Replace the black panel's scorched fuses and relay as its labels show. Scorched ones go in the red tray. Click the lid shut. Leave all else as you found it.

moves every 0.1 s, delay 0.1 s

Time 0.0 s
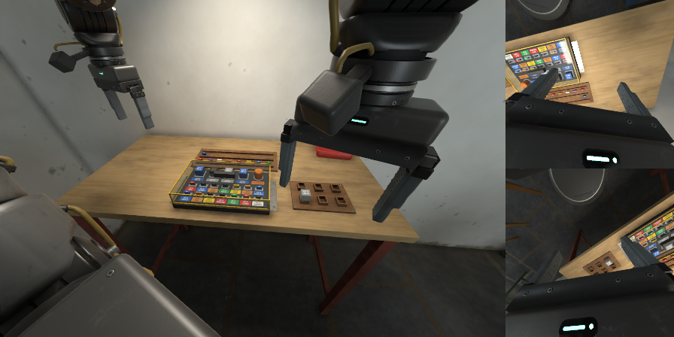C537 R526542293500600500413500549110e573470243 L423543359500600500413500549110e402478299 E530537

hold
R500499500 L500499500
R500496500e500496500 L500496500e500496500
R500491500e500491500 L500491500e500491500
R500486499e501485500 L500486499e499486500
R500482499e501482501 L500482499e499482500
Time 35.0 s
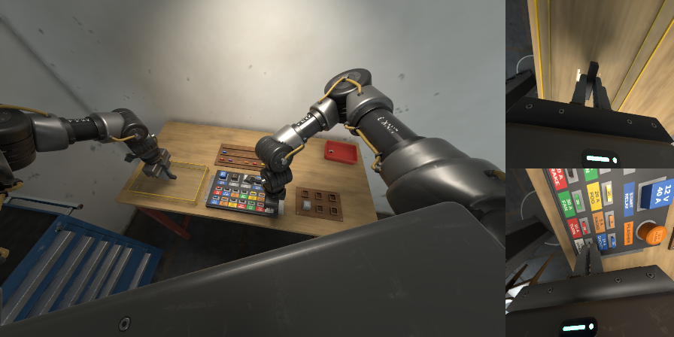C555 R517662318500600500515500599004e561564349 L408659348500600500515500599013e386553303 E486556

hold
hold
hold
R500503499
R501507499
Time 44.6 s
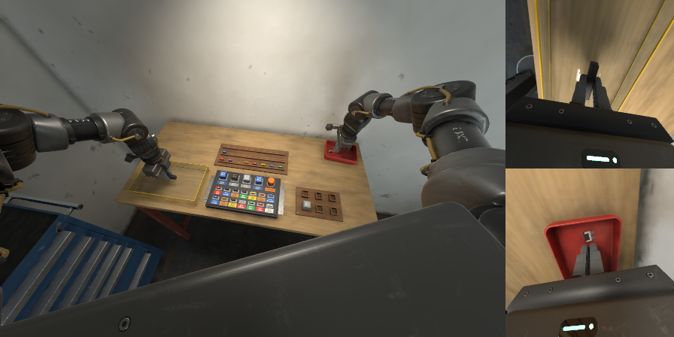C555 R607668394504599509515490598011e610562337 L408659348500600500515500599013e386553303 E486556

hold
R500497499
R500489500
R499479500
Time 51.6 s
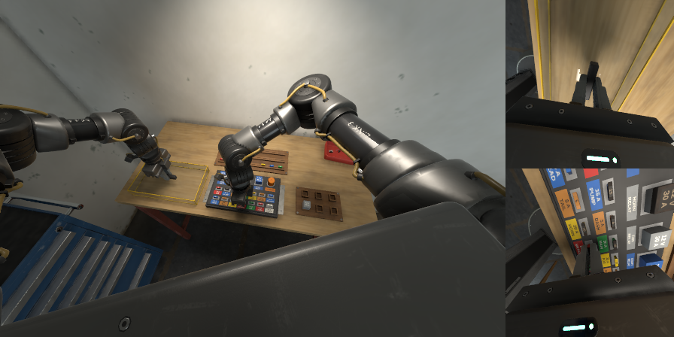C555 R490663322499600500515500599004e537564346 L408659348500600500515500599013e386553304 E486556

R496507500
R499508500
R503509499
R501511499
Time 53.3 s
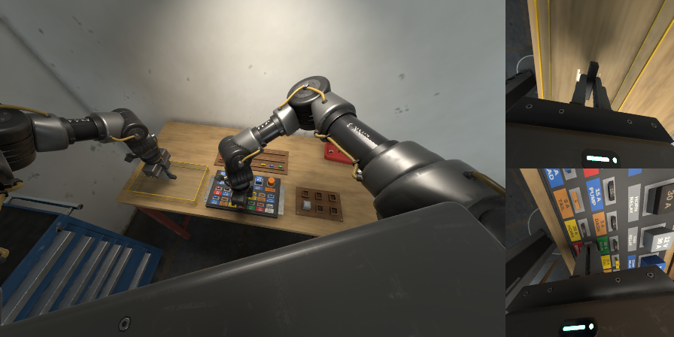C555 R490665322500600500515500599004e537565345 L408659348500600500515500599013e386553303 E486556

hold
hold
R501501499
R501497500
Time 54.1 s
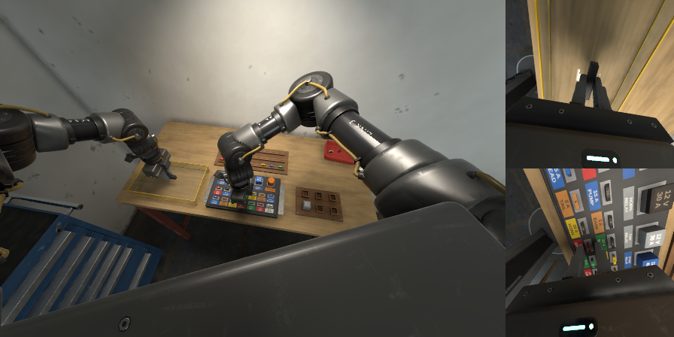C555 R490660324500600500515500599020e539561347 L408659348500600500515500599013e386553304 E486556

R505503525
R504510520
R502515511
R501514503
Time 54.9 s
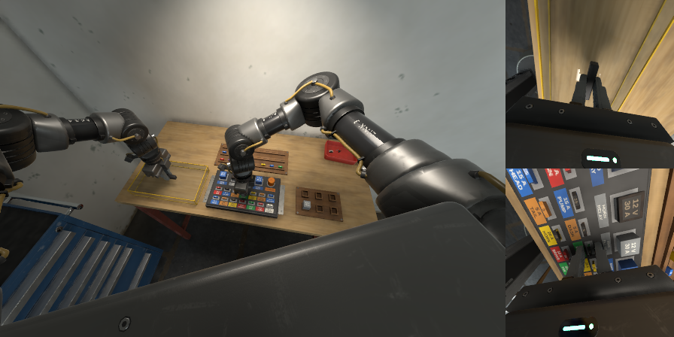C555 R491664333500600500515500599020e542564347 L408659348500600500515500599013e386553304 E486556

R500500500500500500480
hold
hold
hold
hold
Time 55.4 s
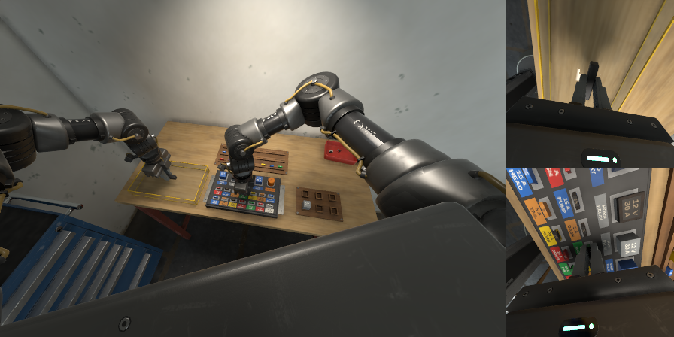C555 R491664333500600500515500599004e542564347 L408659348500600500515500599013e386553304 E486556

hold
R501498500
R501493500
R501485500
R501474500
R502469500
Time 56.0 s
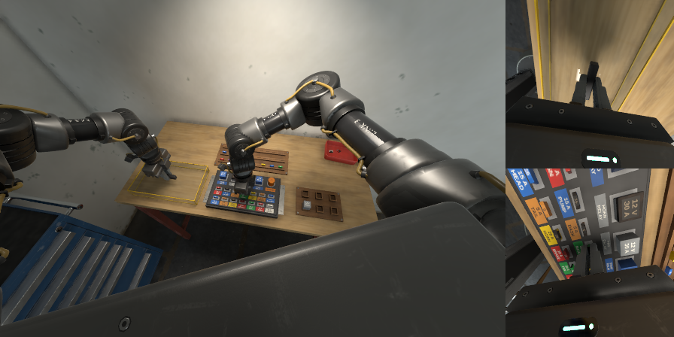C556 R492663332500600499515501599004e542562347 L408659348500600500515500599013e386553303 E486556

R508476502
R517484508
R531492516501500499500
R542497521
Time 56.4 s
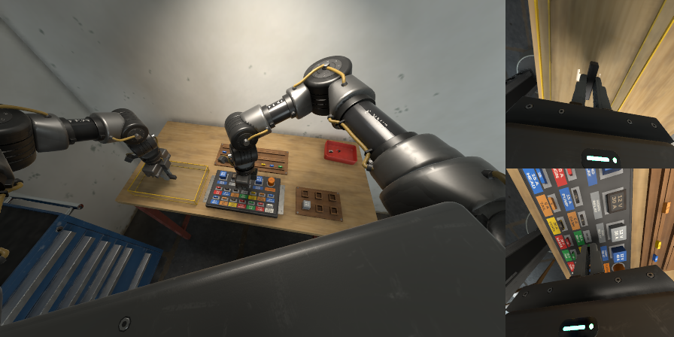C555 R496652335500600500515500599004e549554350 L408659348500600500515500599013e386553304 E486556

R550500524502500500500e547491504
R554500525
R554500525502500499500
R552500525
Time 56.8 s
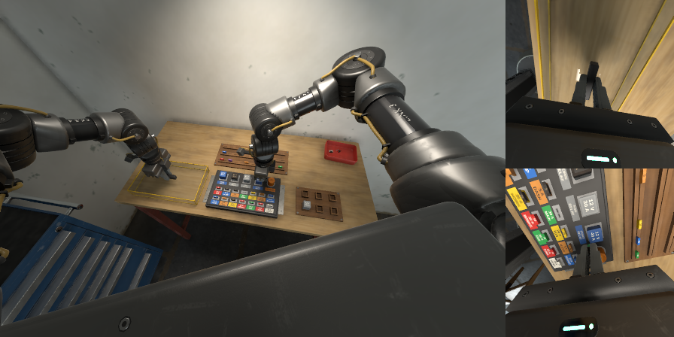C555 R515652345500600502515498599004e569551350 L408659348500600500515500599013e386553303 E486556

R552500526
R553500526501500499500
R554500526502500499500
R554500526
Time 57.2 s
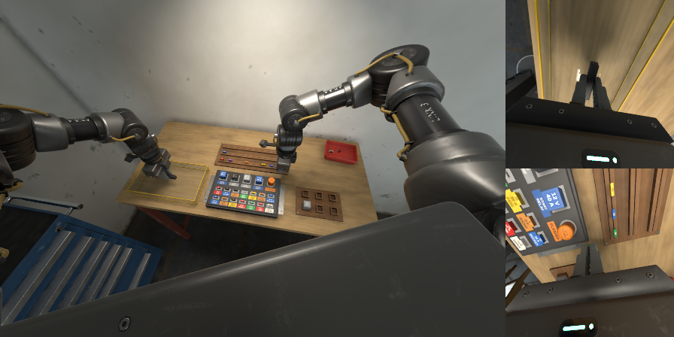C555 R535652355502600504515496599004e588550347 L408659348500600500515500599013e386553303 E486556

R553499526502500500500e540495486
R553499526502500499500e536493486
R552500525502500499500
R552500525e535503484
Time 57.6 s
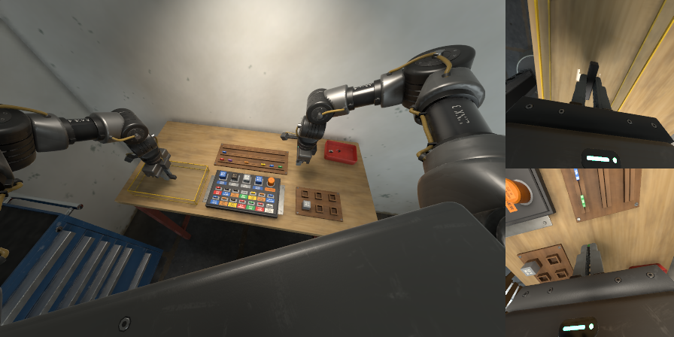C555 R556652365502600506515494599004e602548342 L408659348500600500515500599013e386553304 E486556

R553499526502500500500e533507482
R554500526502500499500
R553501525502500499500
R552501525503500499500
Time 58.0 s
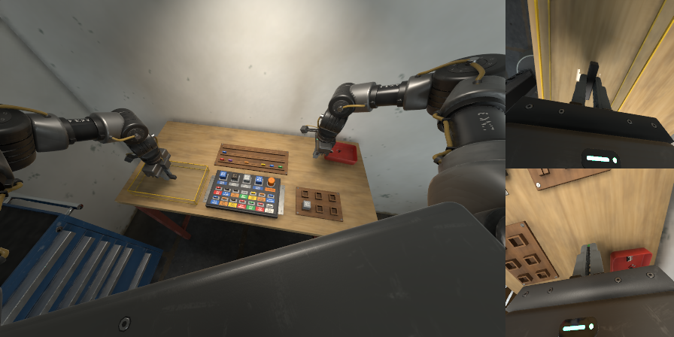C555 R574652374503600508515492599004e612550337 L408659348500600500515500599013e386553303 E486556

R551502526
R552504525
R552507525
R549509523
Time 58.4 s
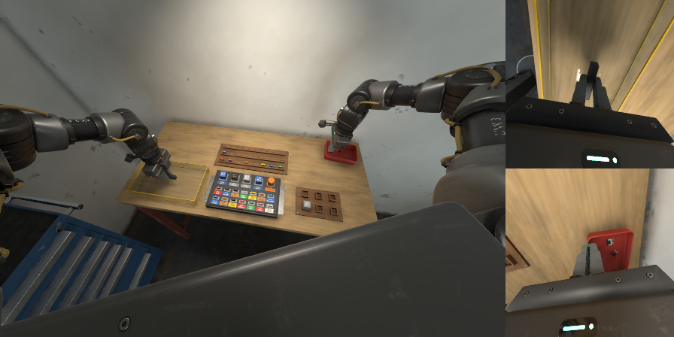C555 R595653385503599510515490598004e618551333 L408659348500600500515500599013e386553304 E486556

R539510519
R528508513
R514504507
hold
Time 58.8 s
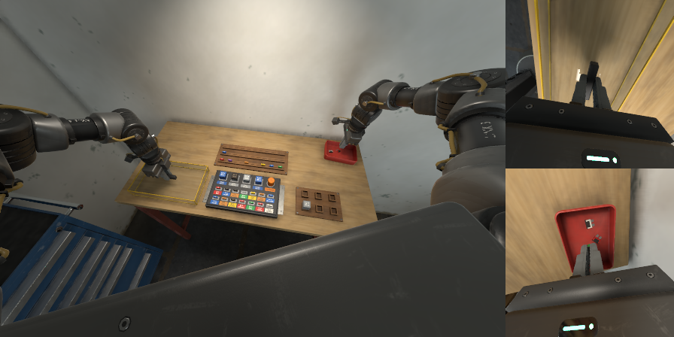C555 R611657393503599510515490598004e616555334 L408659348500600500515500599013e386553303 E486556

R500499500
hold
hold
R499506500
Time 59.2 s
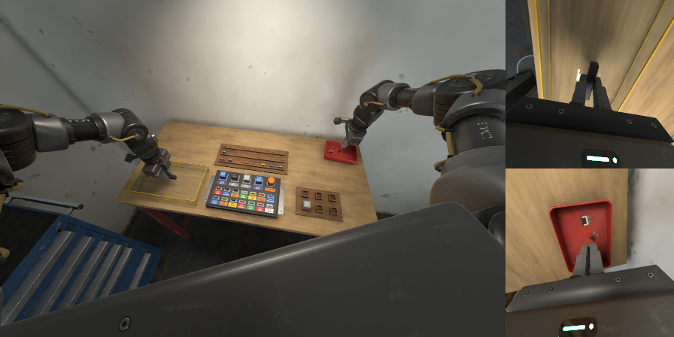C555 R612657393504599510515489598004e616555334 L408659348500600500515500599013e386553304 E486556

R499513500
R499520500
R499523500
R499521499
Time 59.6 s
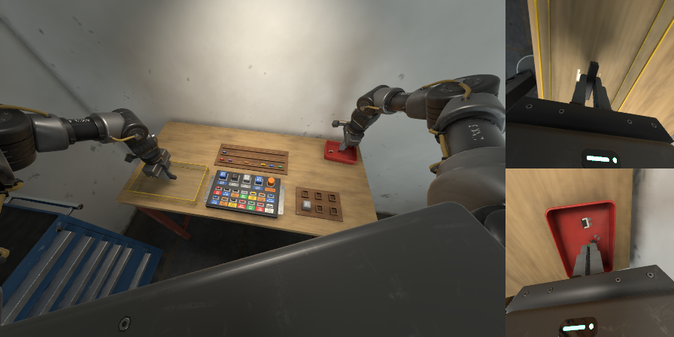C555 R612663393504599510515490598004e615558335 L408659348500600500515500599013e386553304 E486556

R500517499500500500516
R500509500
R500504500
hold
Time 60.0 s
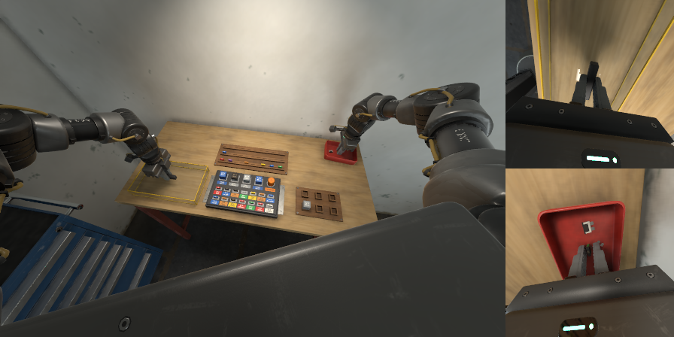C555 R611669393504599510515490598020e612563335 L408659348500600500515500599013e386553303 E486556

R501498499
R500489499
R500479499
R494469498
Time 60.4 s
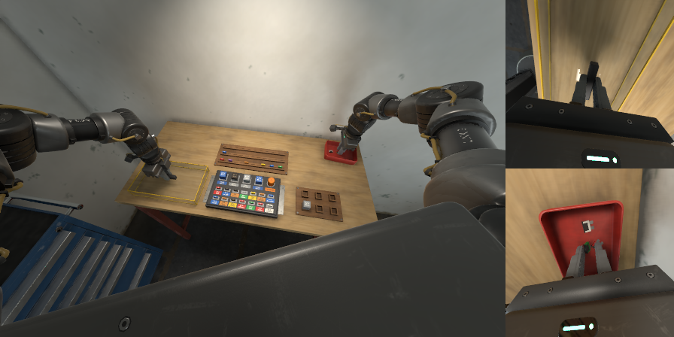C555 R611666393504599510515490598020e613562335 L408659348500600500515500599013e386553303 E486556

R487466495
R473473491499500500500
R461485487498500501500e497484502
R449494484497500501500e490492507
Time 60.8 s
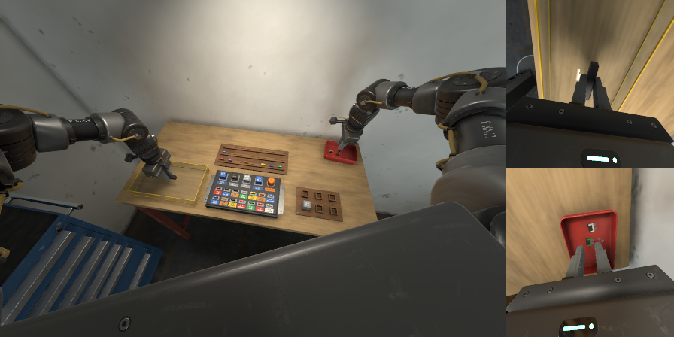C555 R602655390503600509515490598020e616553334 L408659348500600500515500599013e386553304 E486556

R445498482e487495509
R441500482498500501500
R443500481498500501500
R442500480497500501500
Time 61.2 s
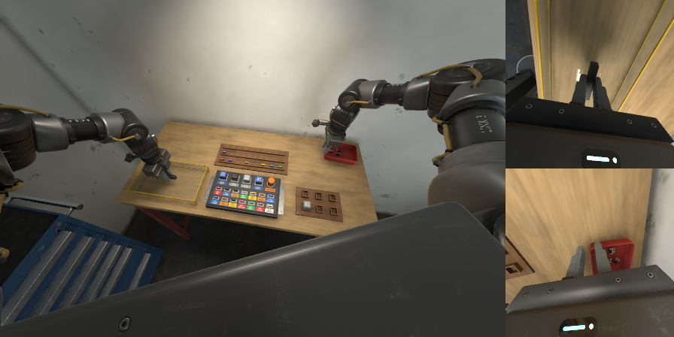C555 R583655384502600507515493599020e612551337 L408659348500600500515500599013e386553303 E486556

R442500480497500501500
R443500482
R442500482498500501500
R443500481498500501500
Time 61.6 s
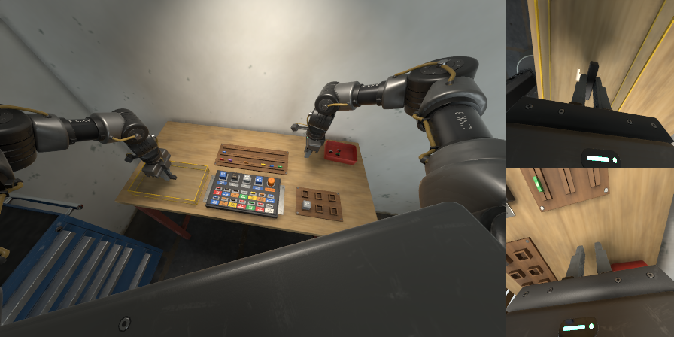C555 R558655376502600504515496599020e599553343 L408659348500600500515500599013e386553303 E486556

R444500481497500501500
R451500483498500501500
R460502487498500501500e471503508
R473509490e478504505
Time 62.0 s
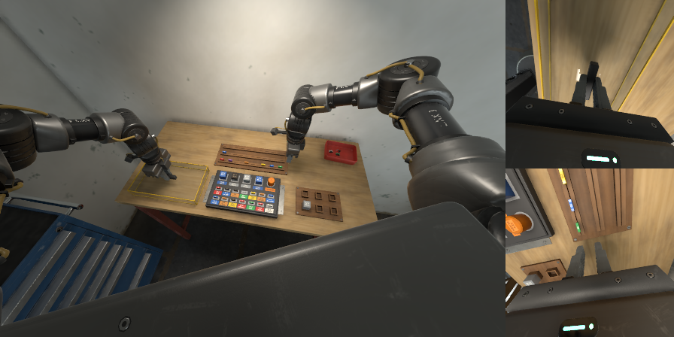C555 R538655369500600501515499599020e586555348 L408659348500600500515500599013e386553304 E486556

R482515494
R491520497
R496523499
R500523499
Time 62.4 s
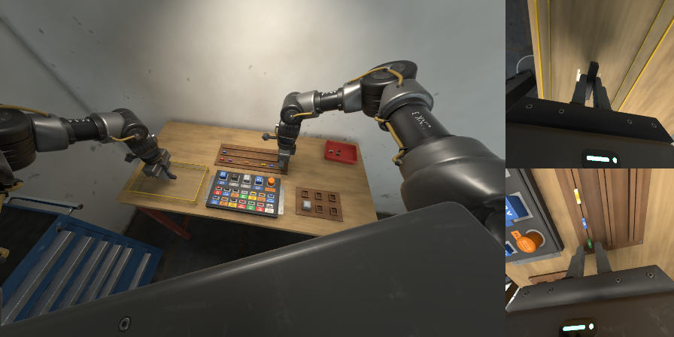C555 R533661367500600500515500599020e581558349 L408659348500600500515500599013e386553304 E486556

R500520500
R500512500
hold
hold
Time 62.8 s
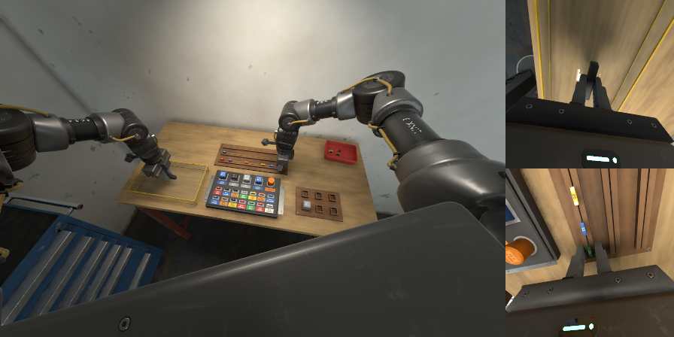C555 R533668367500600500515500599020e579563348 L408659348500600500515500599013e386553303 E486556

R501500499
hold
hold
R500500500500500500480
hold
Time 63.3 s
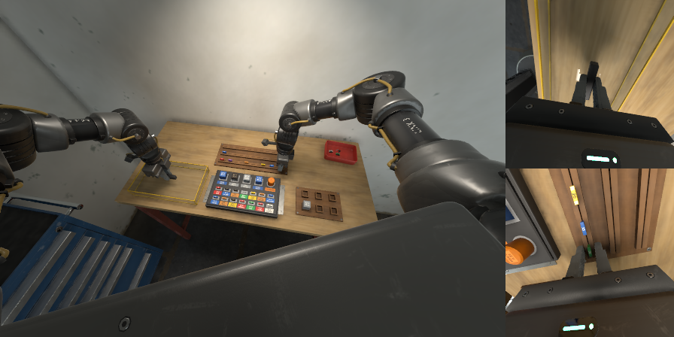C555 R533668367500600500515500599020e579563348 L408659348500600500515500599013e386553304 E486556

hold
hold
R500498499
R500492499
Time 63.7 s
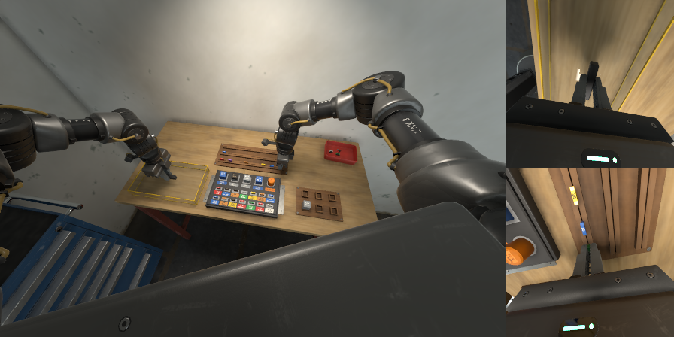C555 R533668367500600500515500599004e579563348 L408659348500600500515500599013e386553304 E486556

R500484500
R500473500
R499466498
R494467494
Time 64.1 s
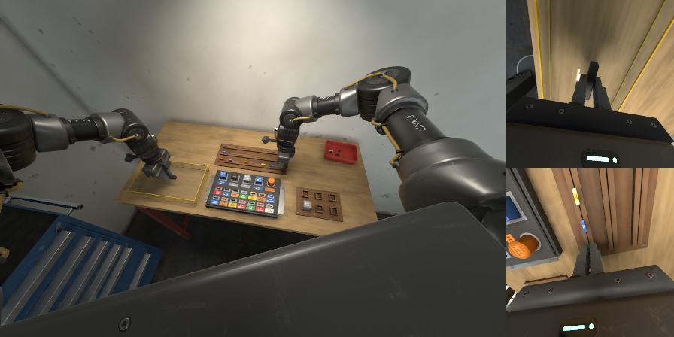C555 R533663367500600500515500599004e580560348 L408659348500600500515500599013e386553303 E486556

R487476488
R475487479
R465495472
R458499466
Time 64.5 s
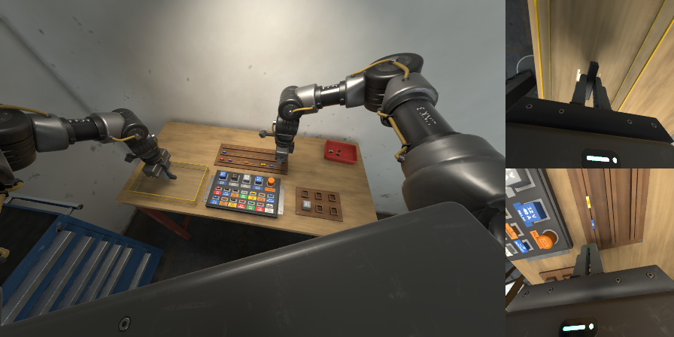C555 R526652362500600500515500599004e576554349 L408659348500600500515500599013e386553304 E486556

R456500464
R455500463
R456500463e456503501
R457499464
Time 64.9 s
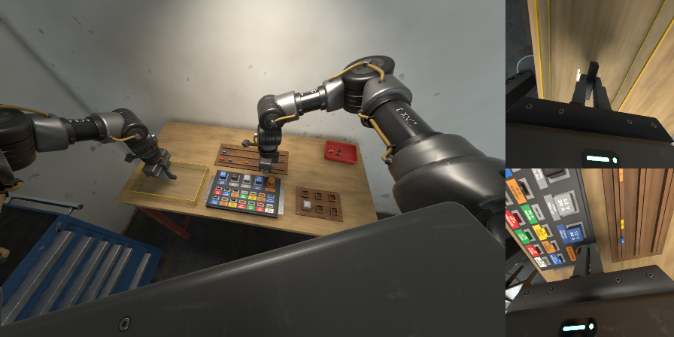C555 R511652350500600500515500599004e565556350 L408659348500600500515500599013e386553304 E486556

R459500466
R466502472
R475506479
R486512488500500501500
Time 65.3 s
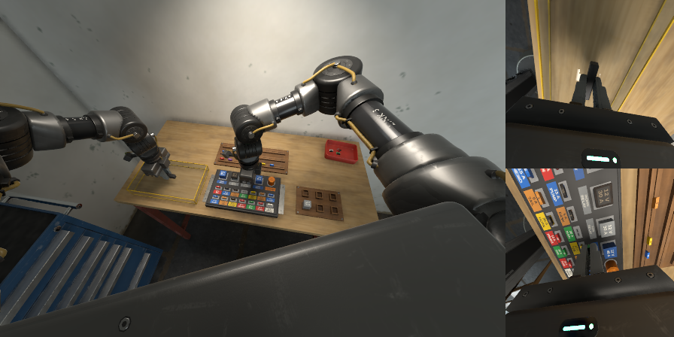C555 R494651336501600500515500599004e546557349 L408658348500600500515500599013e386552303 E486556

R492518493
R498521497
R499518499
R500512499
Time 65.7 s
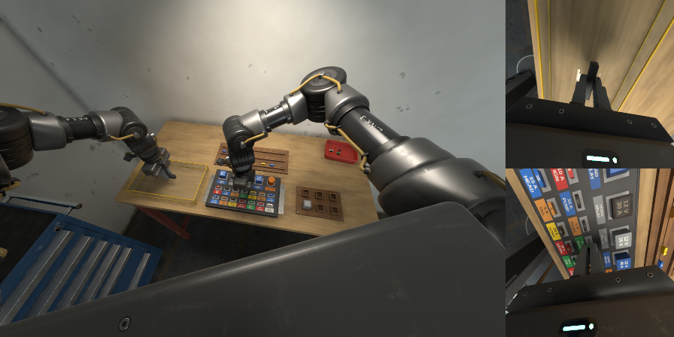C555 R491657333500600500515500599004e543562348 L408658348500600500515500599013e386552303 E486556

hold
hold
hold
hold
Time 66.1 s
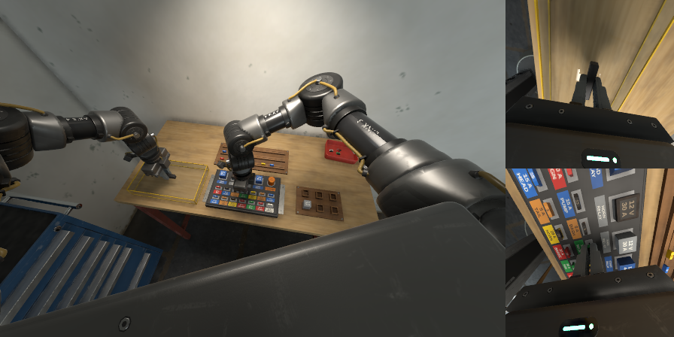C555 R491660333500600500515500599004e543564348 L408658348500600500515500599013e386552303 E486556

R501503500
R501507500
R503508499
R504506499
R500506500
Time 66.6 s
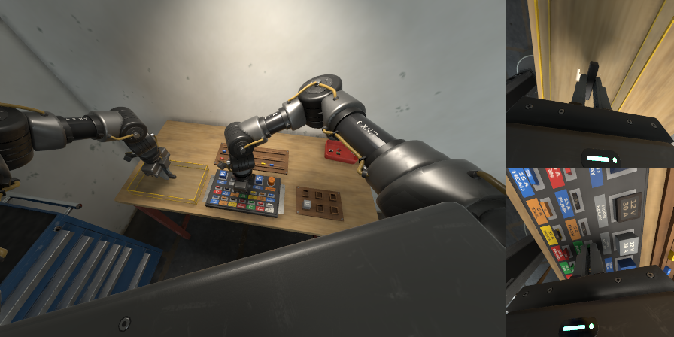C555 R491662333499600500515500599004e544565348 L408658348500600500515500599013e386552304 E486556

R496507500
R499508500
R503508499
R502509499
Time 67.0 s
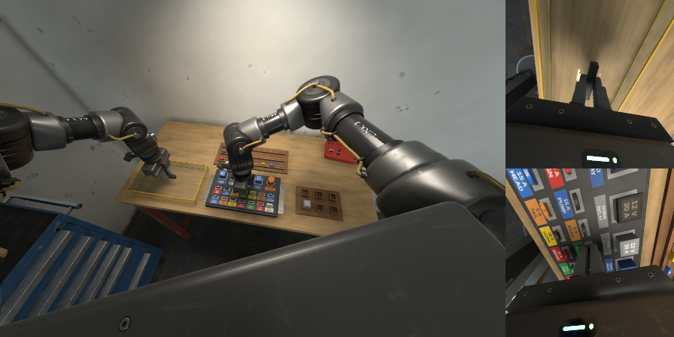C555 R491663333500600500515500599004e542566347 L407658349500600500515500599013e385552304 E486556

R499509500
hold
R500508500
R500503500
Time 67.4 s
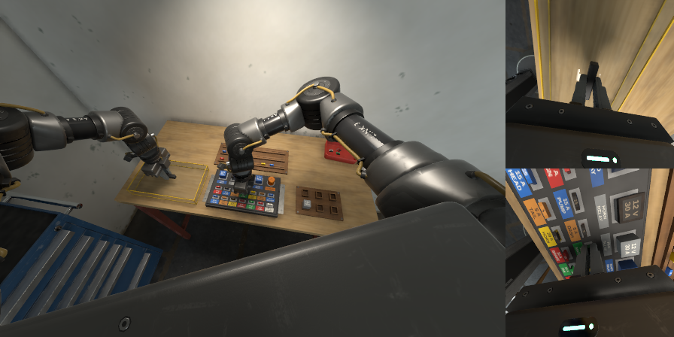C555 R491663334500600500515499599004e542566348 L408657349500600500515500599013e385552304 E486556

R500498500
R500497500
hold
hold
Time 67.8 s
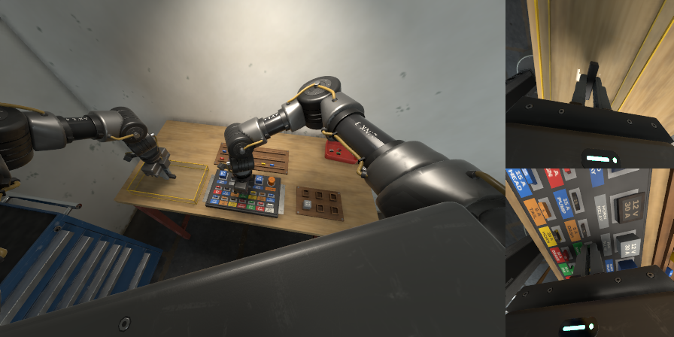C555 R491663333500600500515500599004e543566347 L408658348500600500515500599013e386552303 E486556

hold
hold
R500497500500500500516
hold
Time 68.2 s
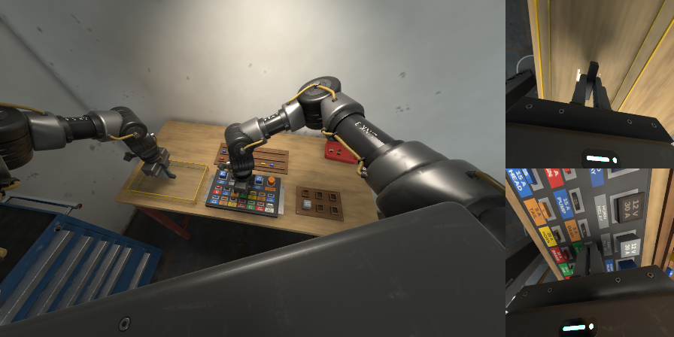C555 R491663333500600500515500599004e543566347 L408658348500600500515500599013e386552303 E486556

hold
hold
hold
hold
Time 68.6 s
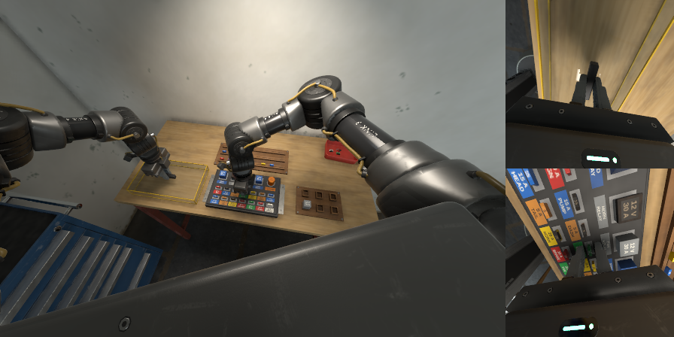C555 R491662333500600500515500599020e543565347 L408658348500600500515500599013e386552304 E486556

R500496499
R499488497
R492484492
R483487485
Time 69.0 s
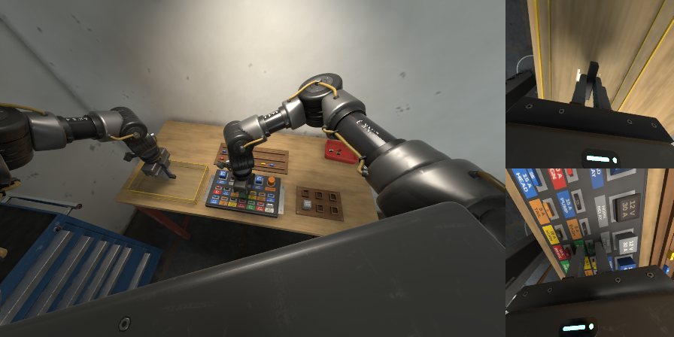C555 R491660332500600500516500599020e543564347 L408658348500600500515500599013e386552303 E486556

R477495479
R475502478
R480509482
R489515490
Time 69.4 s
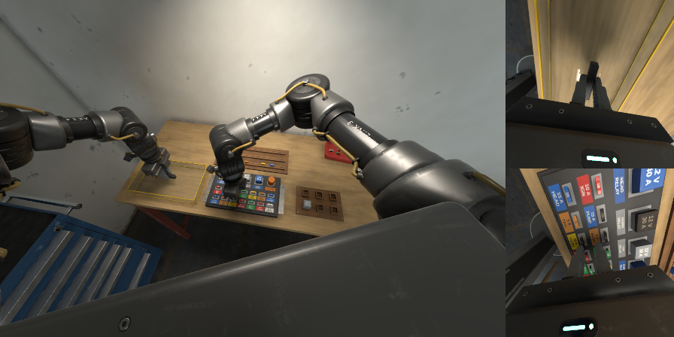C555 R481659324500600500515500599020e533565344 L408658348500600500515500599013e386552303 E486556

R498515497
R501509499
hold
hold
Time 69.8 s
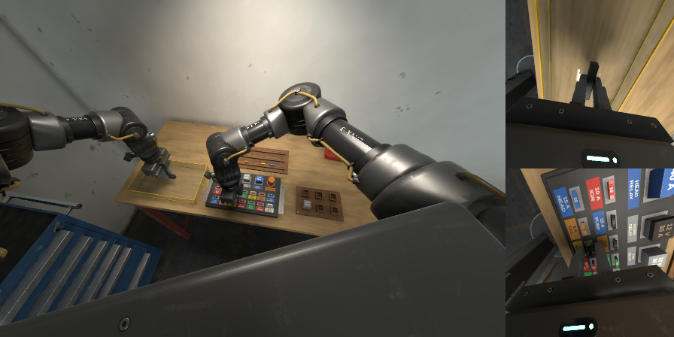C555 R480663323500600500515500599020e531568343 L408658348500600500515500599013e385552303 E486556

hold
hold
R500500500500500500480
hold
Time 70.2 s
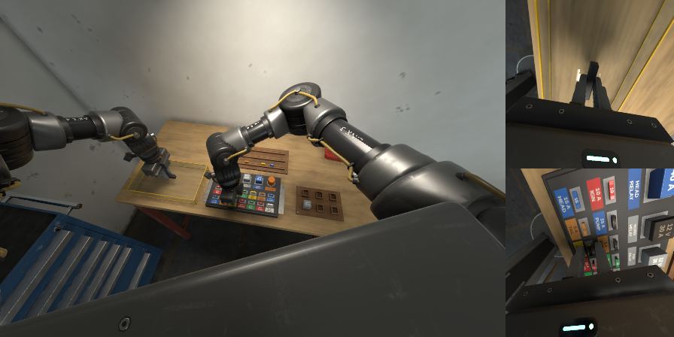C555 R480663323500600500515500599020e532568343 L408658348500600500515500599013e386552303 E486556

hold
hold
hold
hold
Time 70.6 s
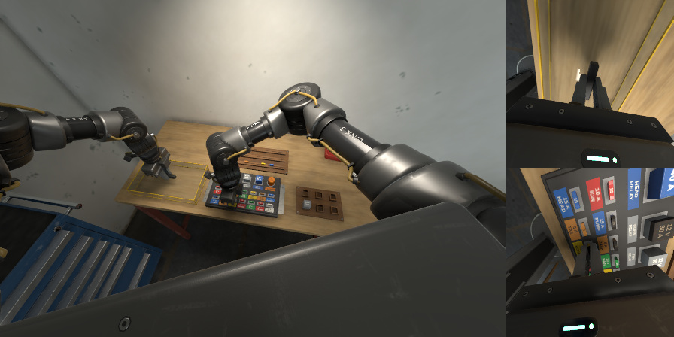C555 R480663323500600500515500599004e531568343 L408658348500600500515500599013e386552303 E486556

R500498500
R500492500
R500484500
R501473500e500476504
R503467501e500464505
R511475505e507468506
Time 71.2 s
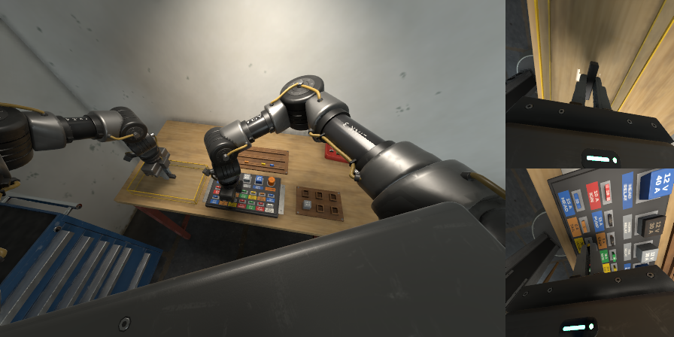C555 R480656324500600500516500599004e532564344 L408658348500600500515500599013e386552303 E486556

R520484511
R534494520501500499500
R545498527
R552500530
